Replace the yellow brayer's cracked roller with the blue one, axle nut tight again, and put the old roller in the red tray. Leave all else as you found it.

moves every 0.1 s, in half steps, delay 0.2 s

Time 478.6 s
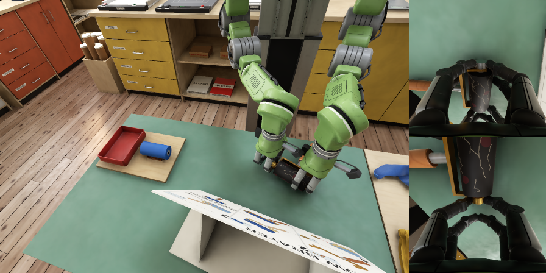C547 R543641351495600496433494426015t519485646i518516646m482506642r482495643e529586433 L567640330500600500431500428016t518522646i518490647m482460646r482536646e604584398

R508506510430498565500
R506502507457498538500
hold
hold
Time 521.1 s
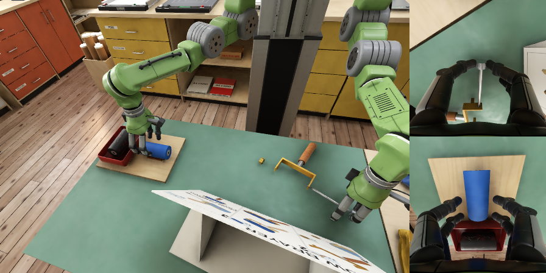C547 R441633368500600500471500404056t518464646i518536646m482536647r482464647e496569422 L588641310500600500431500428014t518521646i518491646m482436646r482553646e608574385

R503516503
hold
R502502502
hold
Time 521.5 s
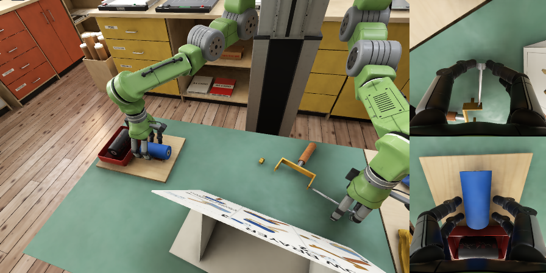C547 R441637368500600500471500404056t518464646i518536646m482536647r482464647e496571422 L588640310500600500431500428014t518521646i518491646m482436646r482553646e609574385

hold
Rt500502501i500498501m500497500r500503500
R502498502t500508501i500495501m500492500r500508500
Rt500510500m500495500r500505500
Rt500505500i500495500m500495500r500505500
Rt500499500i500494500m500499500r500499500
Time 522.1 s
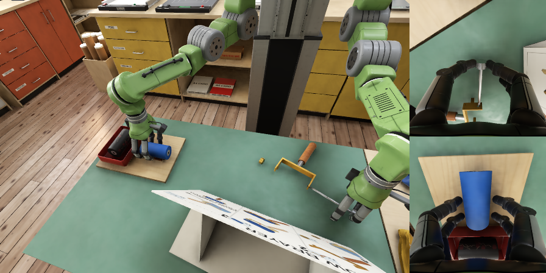C547 R441637368500600500471500404050t518467647i518533647m482532647r482467647e496571422 L588640310500600500431500428014t518521646i518491646m482436646r482553646e609574385

R502498500t500507498i500491498m500491498r500509498
Rt500520494i500475492m500475492r500526492
Rt500531488i500462483m500462484r500541483
Rt500533487i500459481m500459482r500543481
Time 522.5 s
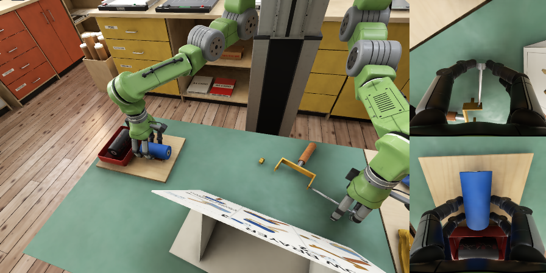C547 R441637368500600500471500404043t518470646i518529646m482529646r482470646e496571422 L588640310500600500431500428014t518521646i518491646m482436646r482553646e608574385

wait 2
R502480500
R504462499
R517448494500502500500
R538444485500504500500
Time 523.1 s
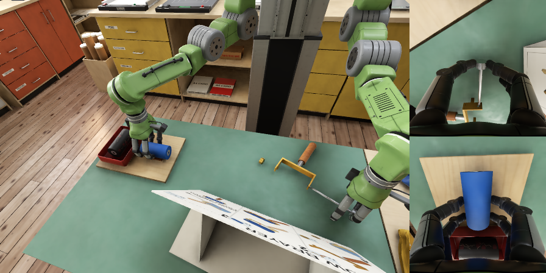C547 R442635367500600500471500404043t518471646i518529646m482529646r482471646e496569423 L588641310500600500431500428014t518521646i518491646m482436646r482553646e608574385

R566456473500508500500
R590478462500510498500
R601490457500512498500
R603490456500512500500
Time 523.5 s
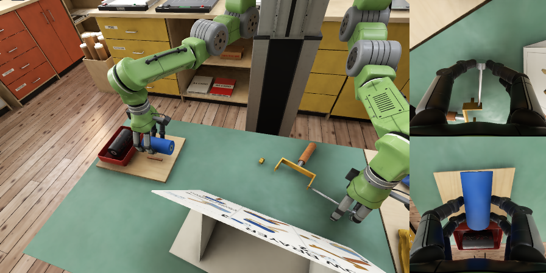C547 R452626363499600500467500406043t518471646i518529646m482529646r482471646e502565423 L588640310500600500431500428014t518521646i518491646m482436646r482553646e609574385

R601492457502512500500
R601494459500512498500
R604494460500512498500
R605496464500510498500
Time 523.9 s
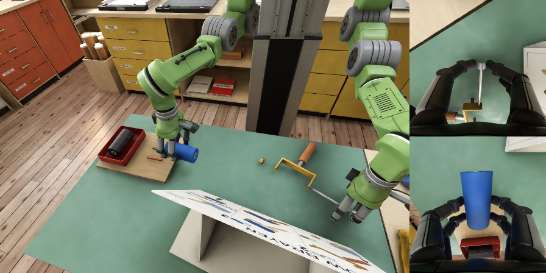C547 R473624353499600500459500409043t518471646i518529646m482529646r482471646e510563421 L588641310500600500431500428014t518521646i518491646m482436646r482553646e608574385

R605496466500510498500
R606498470500512498500
R605496476500512498500
R607498484500510498500t500530488r500540482
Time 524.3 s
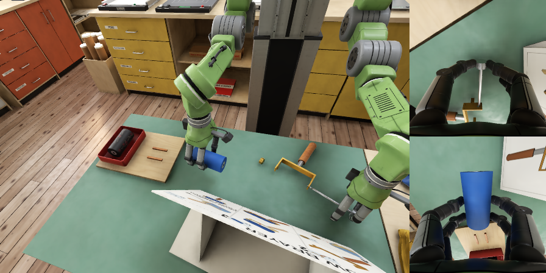C547 R496624345499600500451500413043t518471646i518529646m482529646r482471646e517563419 L588641310500600500431500428014t518521646i518491646m482436646r482553646e608574385

R608498488500510498500
R610500490500510500500
R610504490500512502500
R608508490503512503500
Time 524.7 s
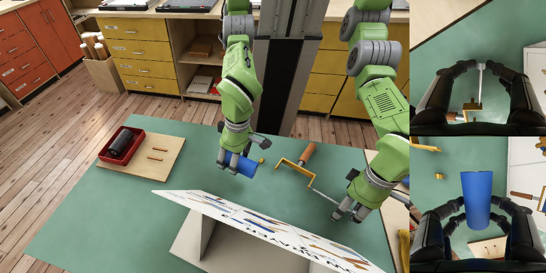C547 R519624340499600501444500417043t518471646i518529646m482529646r482471646e524562417 L588641310500600500431500428014t518521646i518491646m482436646r482553646e608574385

R607510491503512503500
R605510491503510503500
R585506493503508503500
R561502497502506502500
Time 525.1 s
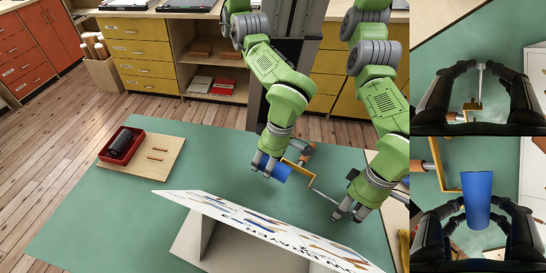C547 R543627338496600503437500422043t518471646i518529646m482529646r482471646e533560411 L588641310500600500431500428014t518521646i518491646m482436646r482553646e608574385

R533500499500504500500
R513498501
R502498502
hold
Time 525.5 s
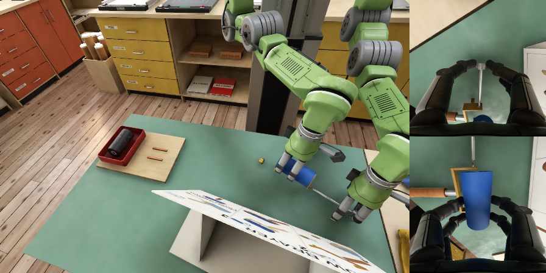C547 R554628337494600505434500425043t518471646i518529646m482529646r482471646e537559408 L588641310500600500431500428014t518521646i518491646m482436646r482553646e609574385

hold
hold
hold
hold
hold
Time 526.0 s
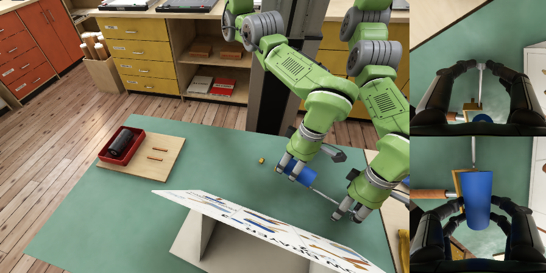C547 R555628336494600505434500425043t518471646i518529646m482529646r482471646e537559408 L588641310500600500431500428014t518521646i518491646m482436646r482553646e609574385

R497496503
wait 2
R499498504
hold
R501498504
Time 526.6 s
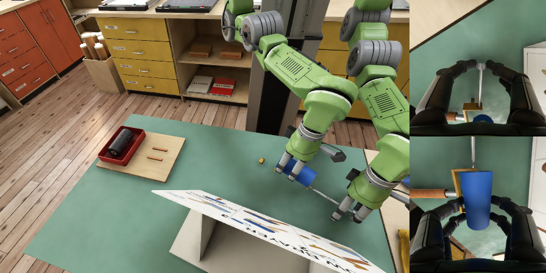C547 R554628337494600505434500425043t518471646i518529646m482529646r482471646e537559408 L588641310500600500431500428014t518521646i518491646m482436646r482553646e609574385

R506502507505500505500 L502498502
R509506512508498508500e513502485 L502498500
R506510509e510512492 L502498500e499500494
R503512503 Le499496496
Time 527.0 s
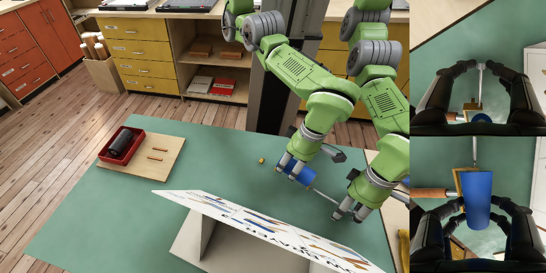C547 R555629338491599508434500425043t518471646i518529646m482529646r482471646e538559407 L588641310500600500431500428014t518521646i518491646m482436646r482553646e609574385

R502508502500500500500
R502506502
R502502500502500498500
R502500498503500495500
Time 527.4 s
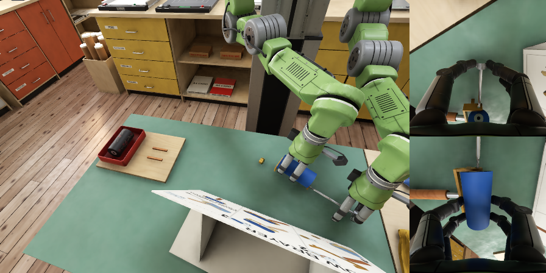C547 R556632338490599509435500424043t518471646i518529646m482529646r482471646e539561406 L589641310500600500431500428014t518521646i518491646m482436646r482553646e609574384

R498504498506502490500m500459481r500541481
R496510501511502485500
R494512501513502477500
R492518502516504470500
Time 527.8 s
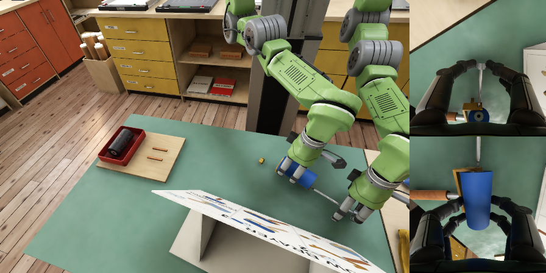C547 R556633337497599514434509425043t518471646i518529646m482529646r482471646e537560403 L589640310500600500431500428014t518521646i518491646m482436646r482553646e609574384

R493522504519502467500
R493524504520500469500
R497526503519500473500
R499526504516500482500
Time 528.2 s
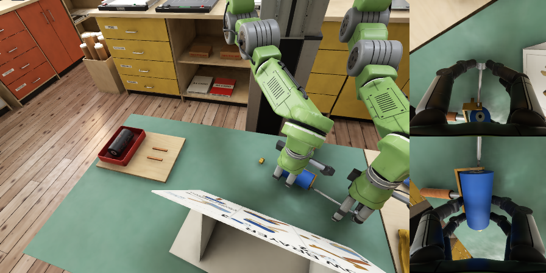C547 R555636337520595525438532428043t518470646i518529646m482529646r482471646e532561397 L589640310500600500431500428015t518521646i518491646m482436646r482553646e609574384

R501524506512500491500
R505526511
R507524511
R507518511
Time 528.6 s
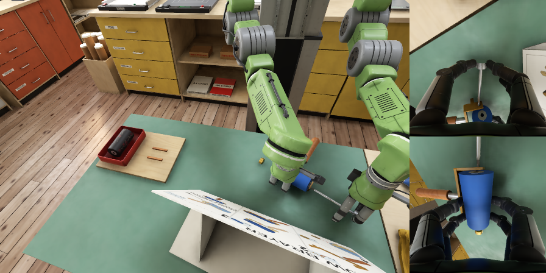C547 R554638337530590532442543431043t518471646i518529645m482529646r482471646e529562392 L589640309500600500431500428015t518521646i518491646m482436646r482553646e609574384

hold
hold
R507514511501500504500
R507508511499500506500e508516510
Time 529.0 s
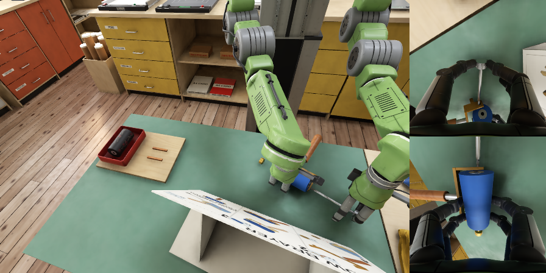C547 R554638337530590531442543431043t518471646i518529645m482529646r482471646e529562392 L589640310500600500431500428015t518521646i518491646m482436646r482553646e609574384

R507504511498498509500e509522514 Le500502498
R507498511496498509500e510516516
R506492509494498512500e510510518
R506488509491500514500e511512522
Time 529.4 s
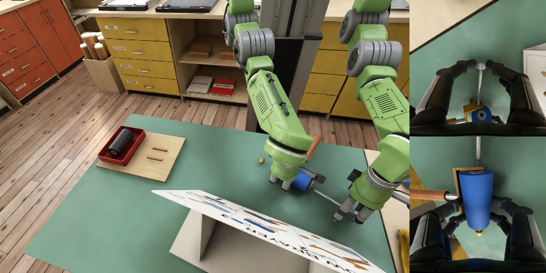C547 R554637337527592528440539430043t518470646i518529645m482529646r482471646e530565395 L589640309500600500431500428015t518521646i518491646m482436646r482553646e609574384

R504486507487500517500e514518526 Le500498498
R503482505486500521500e516512525
R503480503485500524500e518506525
R503478503484498522500e517502523
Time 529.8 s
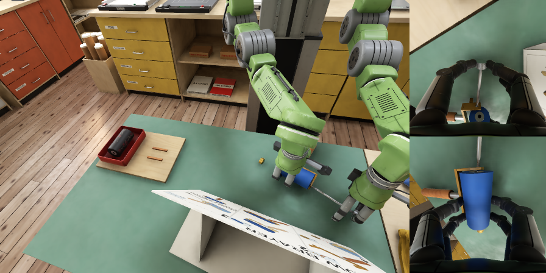C547 R555634338516597520437525427043t518471646i518529646m482529646r482471646e532569402 L589640310500600500431500428014t518521646i518491646m482436646r482553646e609574384

R502476500486498520500
R501474496486498520500
R501476496489498517500
R500484498492500512500
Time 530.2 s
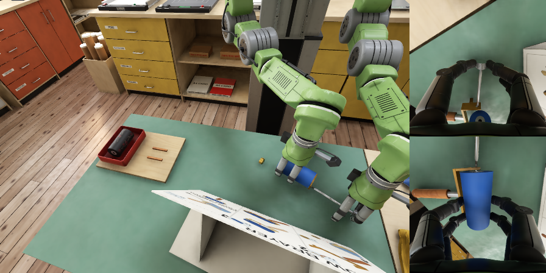C547 R555630337500600509435507425043t518471646i518529646m482529646r482471646e536569407 L589640310500600500431500428014t518521646i518491646m482436646r482553646e609573384

R500490498495500507500
hold
hold
hold
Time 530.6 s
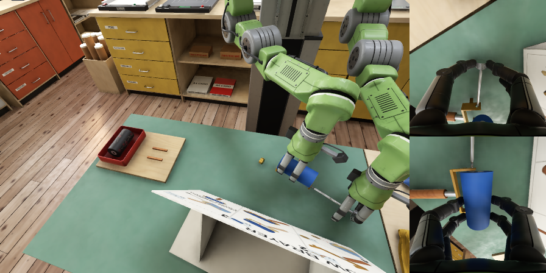C547 R555628336494600505435500424043t518471646i518529646m482529646r482471646e537568407 L589641310500600500431500428014t518521646i518491646m482436646r482553646e609573384

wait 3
R502500508501500504500e503488497 L502498500e499488494
R507502511503498505500e509486494 L504498499
R509502512506496507500e510492492
R507504513506498507500
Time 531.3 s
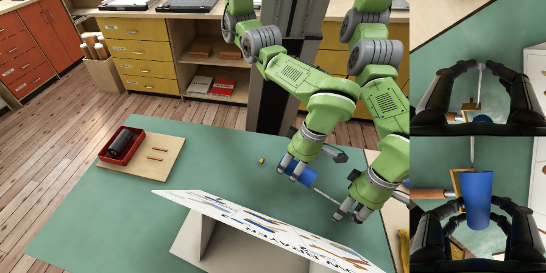C547 R555628337492599506435500424043t518471646i518529646m482529646r482471646e538567407 L589640309500600500431500428014t518521646i518491646m482436646r482553646e609572384

R504508507
R501512504
R500510502
R502506500
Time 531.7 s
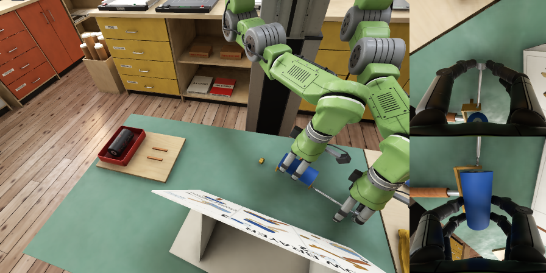C547 R557630338488599510436500423043t518471646i518529646m482529646r482471646e539567406 L589641309500600500431500428014t518521646i518491646m482436646r482553646e609572384

R504502499502500498500
R502500500503500495500
R500502498508502490500
R496508501513502485500
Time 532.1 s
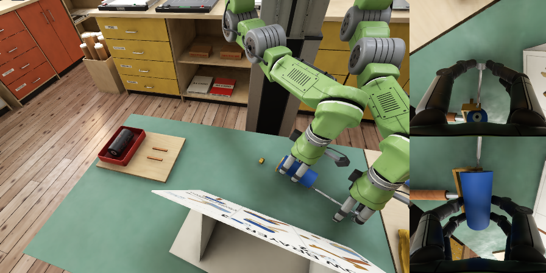C547 R557632338490599510436501423043t518471646i518529646m482529646r482471646e539567405 L589641309500600500431500428014t518521646i518491646m482436646r482553646e609572384

R494512501513502477500
R490516502516502470500
R490516500517502467500
R490516500518502469500 L498498502
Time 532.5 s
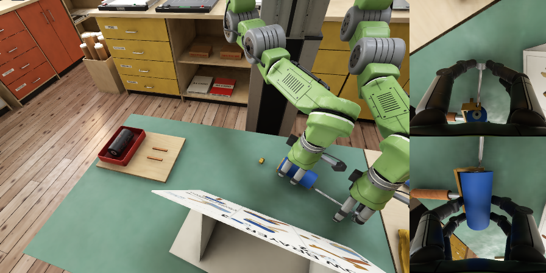C547 R557634338503598520436517425043t518471646i518529646m482529646r482471646e536566400 L589641309500600500431500428014t518521646i518491646m482436646r482553646e609572384

R494516501517502474500
R496516501514500480500
R496512501508500490500
R498508502
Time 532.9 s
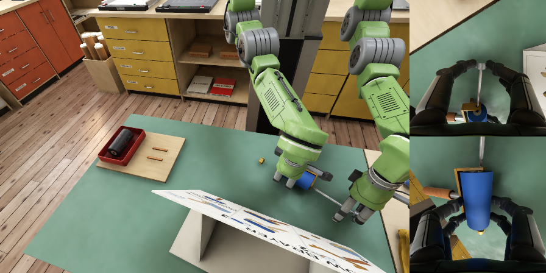C547 R556639338524591533441540430043t518471646i518529646m482529646r482471646e531564392 L589641309500600500431500428014t518521646i518491646m482436646r482553646e609572384

R499504504
R498502502
R498500502
Re500530500
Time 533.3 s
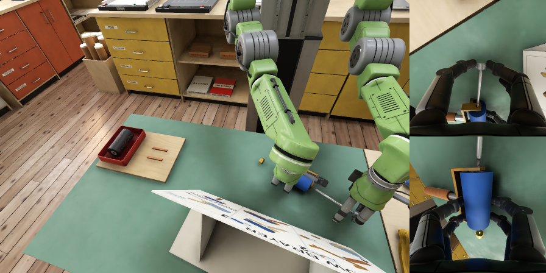C547 R556641338526590535443543431043t518471646i518529646m482529646r482471646e531565391 L589641309500600500431500428014t518521646i518491646m482436646r482553646e609572384

hold
Re500526500
Re500524500
Ri500459481m500459482
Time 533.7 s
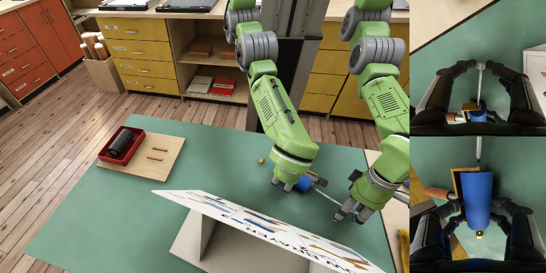C547 R556641338526590535442543431043t518471646i518529646m482529646r482471646e531566391 L589641309500600500431500428014t518521646i518491646m482436646r482553646e609572384

hold
L501498506500498500500
Re500524500 L503498512500496500500
Re498524500 L503496514500494500500e501500504
Re498514500 L505498513500494500500e502506510
L505498513500494500500e502506510
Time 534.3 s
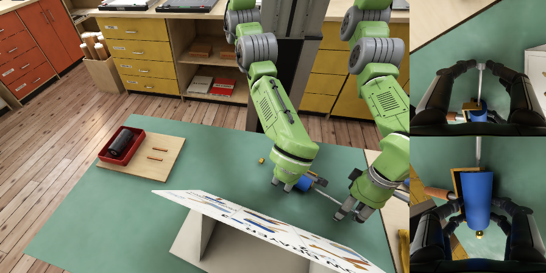C547 R556641338526590535442543431043t518471646i518529646m482529646r482471646e531568392 L590640311500600500432500426014t518521646i518491646m482436646r482553646e609572386

L503498514500494500500
R500500502 L498496511
L494498510
L492500508
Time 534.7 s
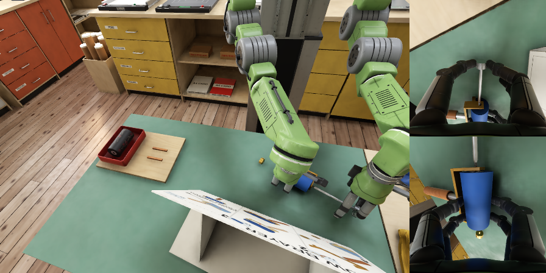C547 R556641338526590535442543431043t518471646i518529646m482529646r482471646e531568392 L590640313500600500435500424014t518521646i518491646m482436646r482553646e610573388

L492500508
L492498510
L492498510
L492498508
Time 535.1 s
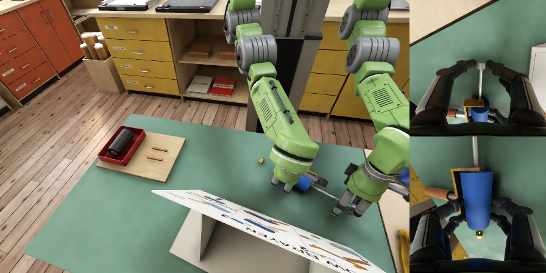C547 R556641338526590535442543431043t518471646i518529646m482529646r482471646e531568392 L588640314500600500435500424015t518521646i518491646m482436646r482553646e609574389

L492498508
L492498508
L492498508
L492498508
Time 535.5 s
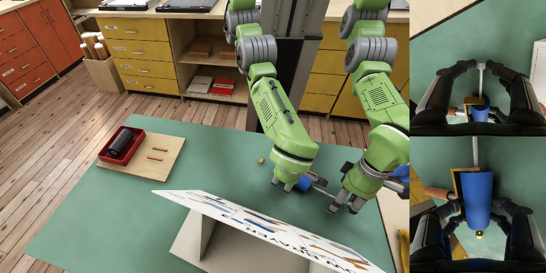C547 R556641338526590535442543431043t518471646i518529646m482529646r482471646e531568392 L587640316500600500435500424014t518521646i518491646m482436646r482553646e609574390

L492498510
R498498502 L492500510
L492500508
R500498502 L492498508
